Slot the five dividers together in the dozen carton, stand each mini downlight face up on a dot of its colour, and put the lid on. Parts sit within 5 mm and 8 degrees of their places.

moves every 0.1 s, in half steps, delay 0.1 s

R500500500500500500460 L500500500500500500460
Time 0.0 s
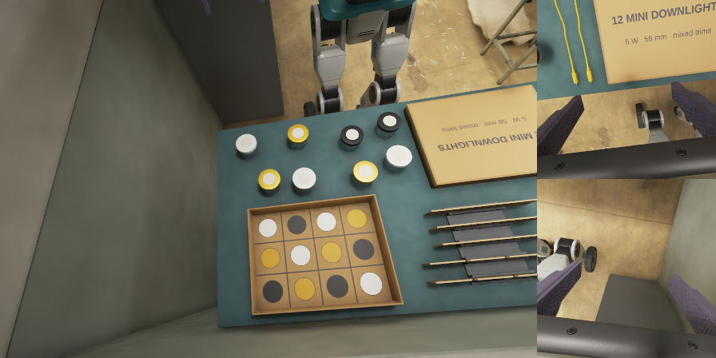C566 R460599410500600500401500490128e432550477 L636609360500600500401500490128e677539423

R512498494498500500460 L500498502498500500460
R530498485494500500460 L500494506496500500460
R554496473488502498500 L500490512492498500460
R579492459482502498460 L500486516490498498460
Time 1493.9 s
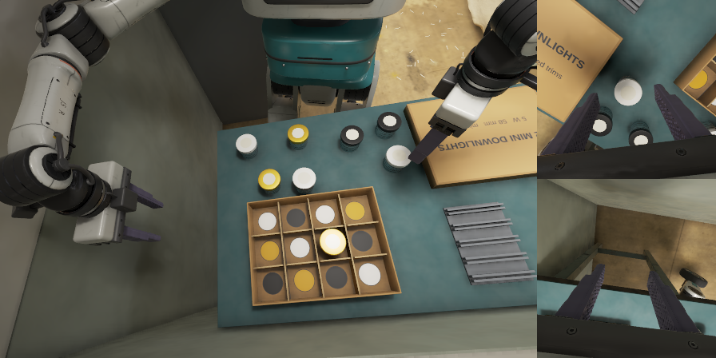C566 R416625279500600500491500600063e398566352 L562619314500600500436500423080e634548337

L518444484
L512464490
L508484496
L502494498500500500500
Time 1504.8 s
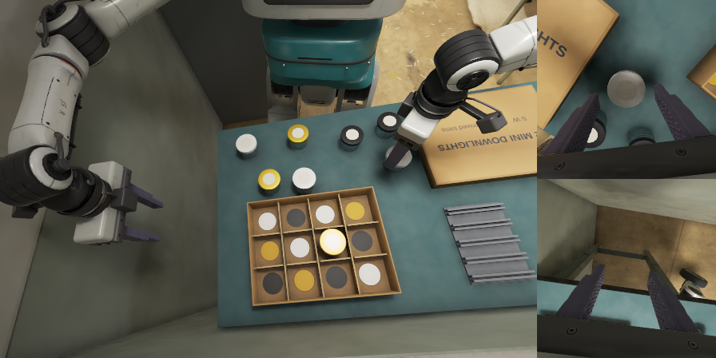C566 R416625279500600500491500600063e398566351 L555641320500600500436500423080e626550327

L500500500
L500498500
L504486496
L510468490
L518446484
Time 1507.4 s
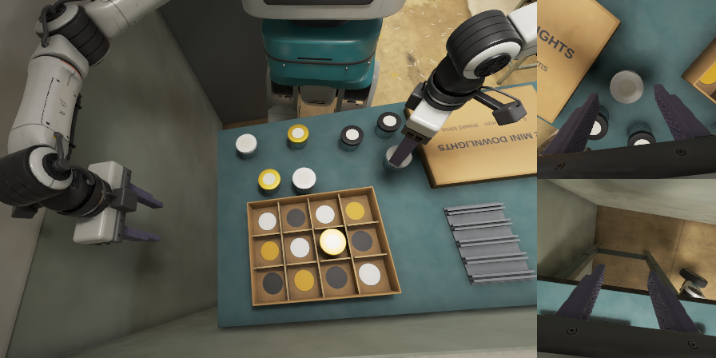C566 R416625279500600500491500600063e398566351 L555636319501600500436501423080e627548329

L498520500e500518494
hold
L500500500
hold
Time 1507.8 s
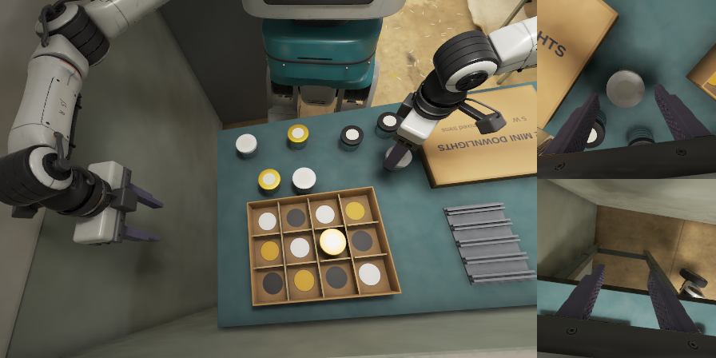C566 R416625279500600500491500600063e398566351 L555641320500600500436500423080e626551327

L502498500
L506484496
L510468492
L518448486
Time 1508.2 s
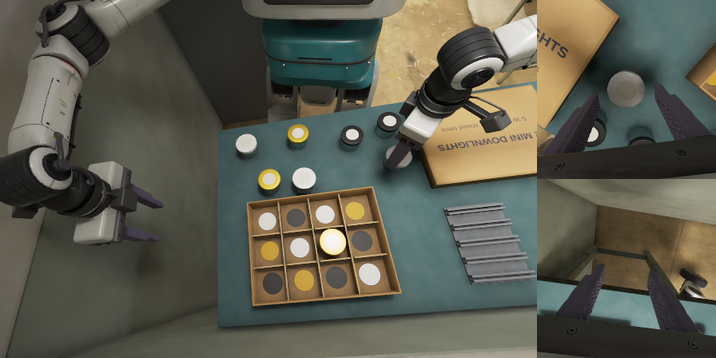C566 R416625279500600500491500600063e398566352 L556638319500600500436500423080e627551328

L524430480
L528414476
L532406473e521484536
L530412475e517482530
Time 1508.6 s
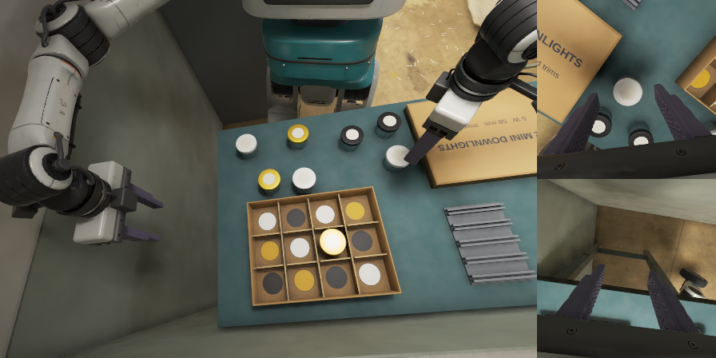C566 R416625279500600500491500600063e398566352 L561622315500600500436500423080e632549335

L526424480
L518444484
L512464490
L506482496
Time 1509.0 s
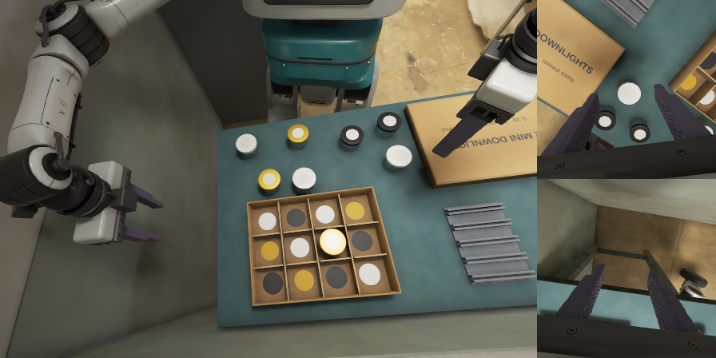C566 R416625279500600500491500600063e398566352 L566607311500600500436500423080e635547340

hold
hold
hold
L494516504
L486534510
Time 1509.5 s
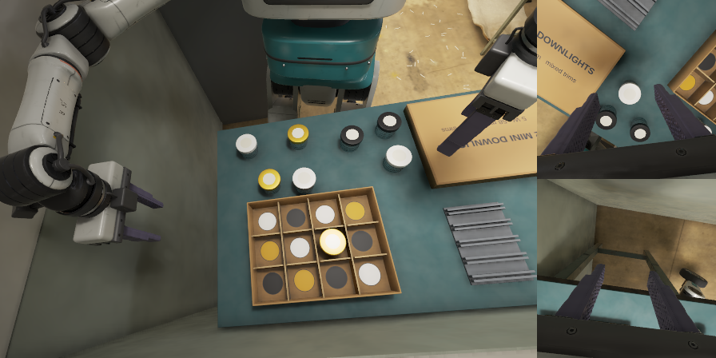C566 R416625279500600500491500600063e398566352 L566606310500600500436500423080e635546340

L478554518
L470570525
L466584529e486504474
L466592529e477506466
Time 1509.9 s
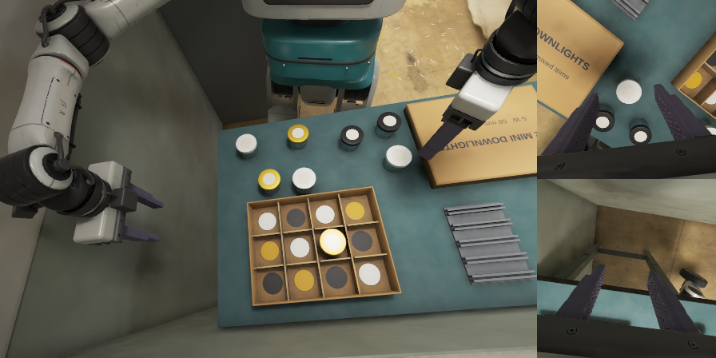C566 R416625279500600500491500600063e398566351 L562617314501600500436501423080e633548337

L470586525e475508464
L478574518
L488556510
L494538504
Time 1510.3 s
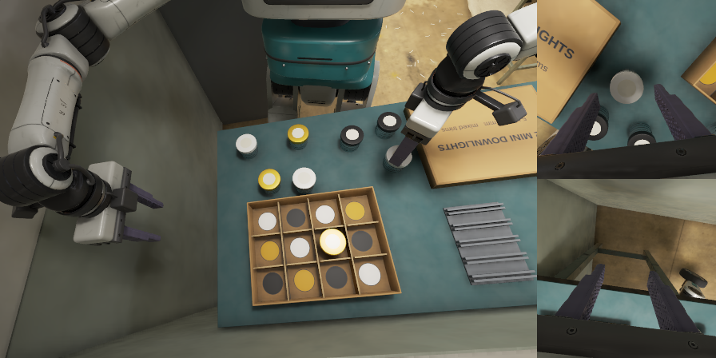C566 R416625279500600500491500600063e398566351 L556636319501600500436501423080e627549329

L498518500
L500506500
hold
hold
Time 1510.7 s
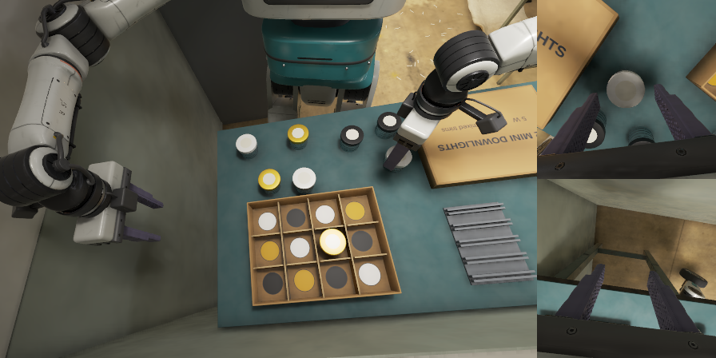C566 R416625279500600500491500600063e398566351 L555641320500600500436500423080e626551327

L506484496
L510466490
L518446486
L524430482
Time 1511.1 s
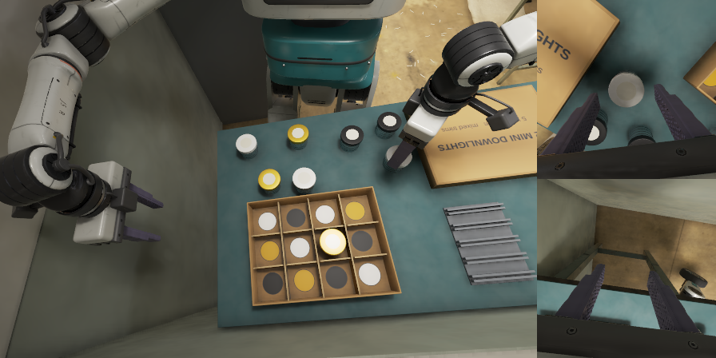C566 R416625279500600500491500600063e398566351 L556636318500600500436500423080e628551329

L530414475e527484540
L532406473500500500500e523484538
L528412476e516488528
L526426480e508488518
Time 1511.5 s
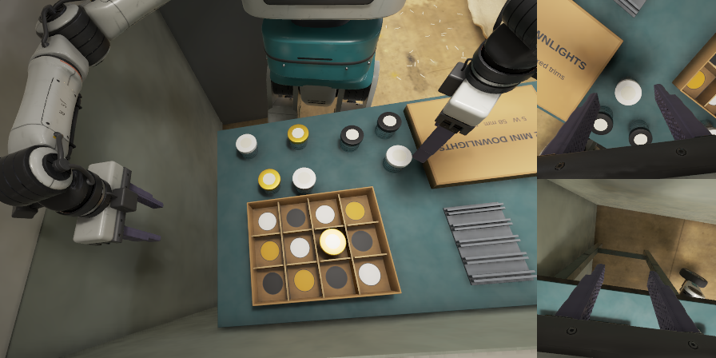C566 R416625279500600500491500600063e398566352 L563617313499600500436499423080e634548337

L520444484
L512464490
L506482494
hold
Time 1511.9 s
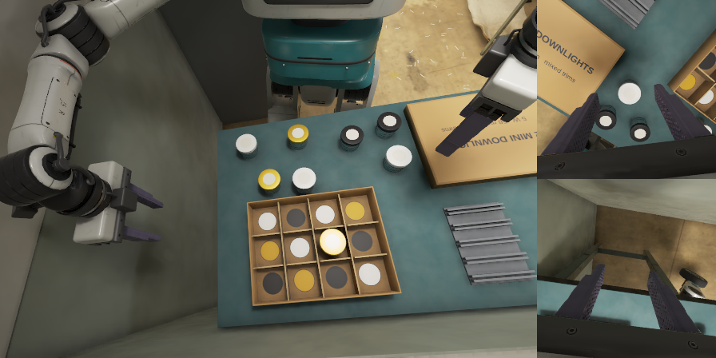C566 R416625279500600500491500600063e398566352 L566606310500600500436500423080e635546340

hold
hold
L494516506
L486534512
L478554518
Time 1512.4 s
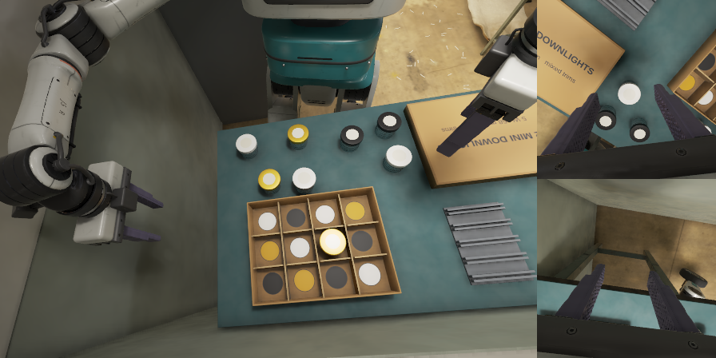C566 R416625279500600500491500600063e398566352 L566607311500600500436500423080e635546340

L470570525
L464584529e484504472
L464592529e475506464
L472586524e473510464
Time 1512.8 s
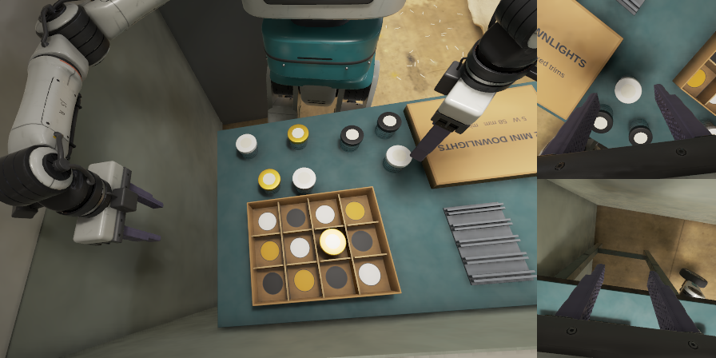C566 R416625279500600500491500600063e398566352 L560622316500600500436500423080e632547335

L480574518e479514470
L488556510e486514478
L494538506
L498520502
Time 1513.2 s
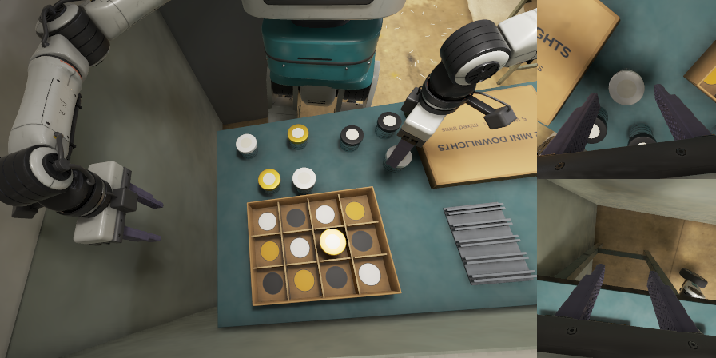C566 R416625279500600500491500600063e398566351 L555638320500600500436500423080e627550328

hold
hold
hold
hold
L504484496
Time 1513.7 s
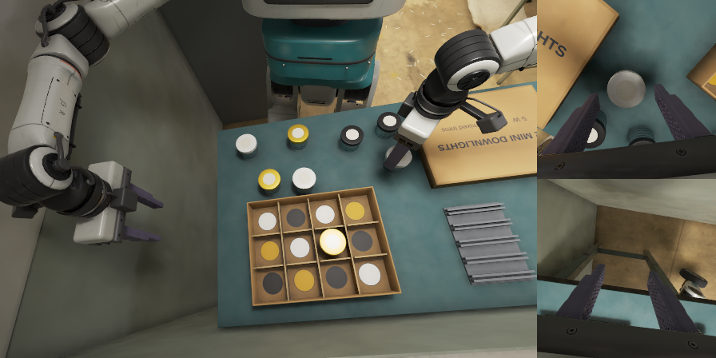C566 R416625279500600500491500600063e398566352 L555641320500600500436500423080e626551327

L510466490
L518448486
L524430480
L530414475
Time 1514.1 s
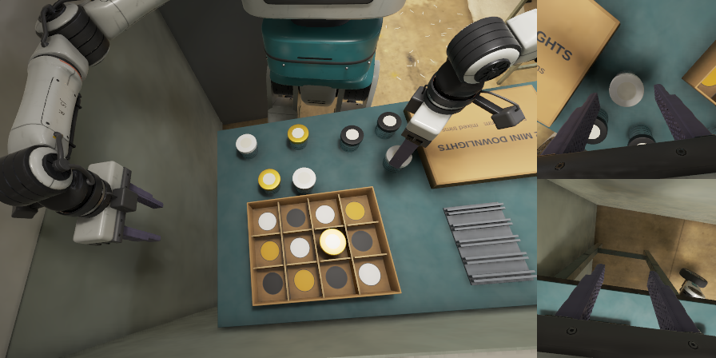C566 R416625279500600500491500600063e398566352 L557634318500600500436500423080e629550331

L532406473e521484536
L530412475e512482528
L524424480
L518446486
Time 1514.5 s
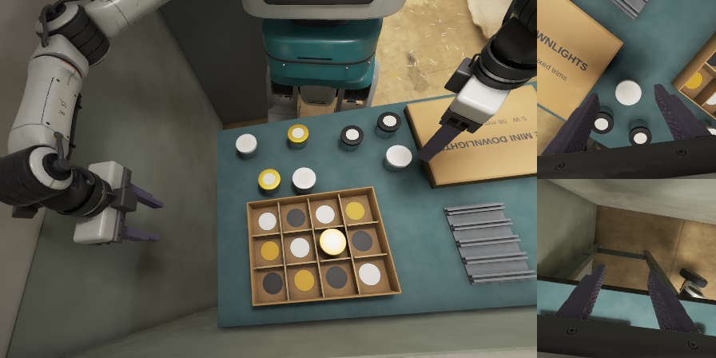C566 R416625279500600500491500600063e398566352 L563615313499600500436499423080e634547339

L512464490
L506482494
hold
L500500500
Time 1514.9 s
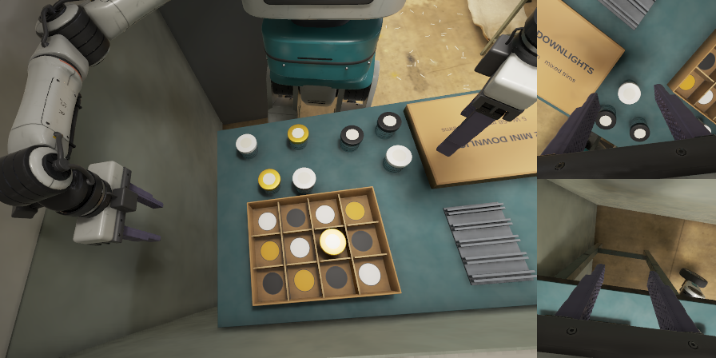C566 R416625279500600500491500600063e398566352 L566606310500600500436500423080e635546340

hold
L500504502
L494516504
L486532510
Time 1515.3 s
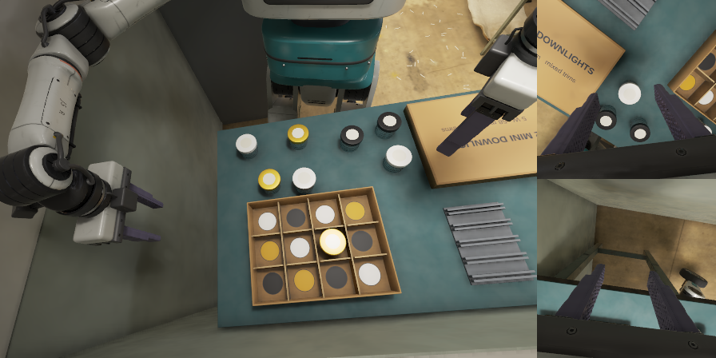C566 R416625279500600500491500600063e398566351 L566606311500600500436500423080e635546340

L478552518
L470570525e488502480
L466584529e482502472
L466592529e475508464
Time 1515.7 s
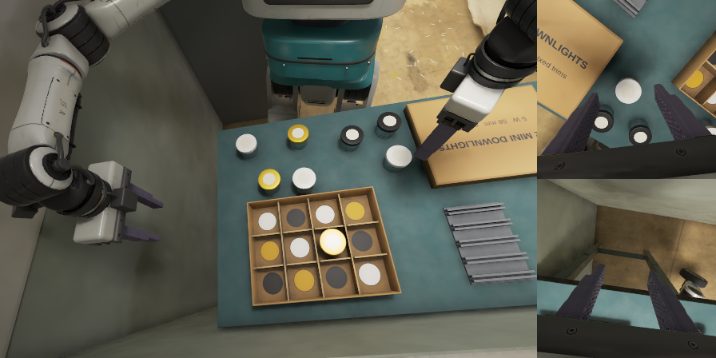C566 R416625279500600500491500600063e398566351 L561619315500600500436500423080e633547337

L472586524e475512464
L478574518
L486556510
L494538506
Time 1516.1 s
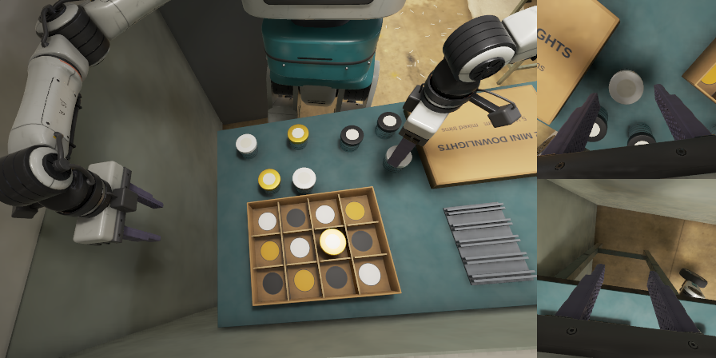C566 R416625279500600500491500600063e398566351 L555637320501600500436500423080e627549329

L500520502
L500506500
hold
hold
hold
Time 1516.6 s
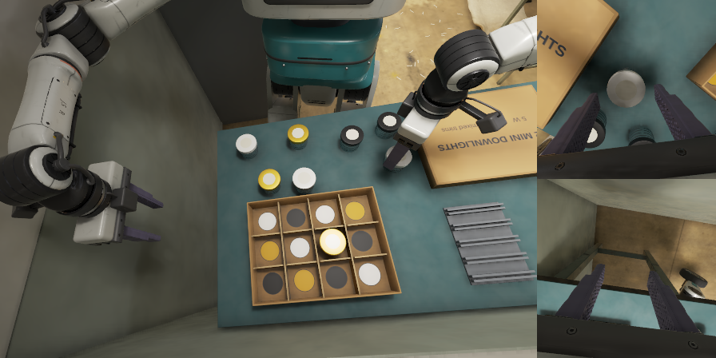C566 R416625279500600500491500600063e398566351 L555641320500600500436500423080e626551327

L506484496
L512466490
L518448484
L522430480
